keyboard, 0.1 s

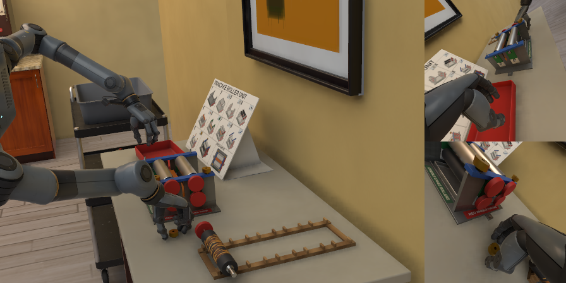R -154 655 1279, 0 100 -1, 77 1 63, 38, tips 17 20 124, 26 74 125, 6 74 124, -13 40 67. L -286 559 1809, 0 100 0, -82 0 57, 34, tips 17 -22 123, 26 -72 125, 6 -73 124, -13 -40 66. Base. Camera 666, -2 31 95, 100 8 0

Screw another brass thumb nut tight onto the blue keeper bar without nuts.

R> x20 thumb 0 6 0 index 0 -6 0 middle 0 -6 0 L> x1
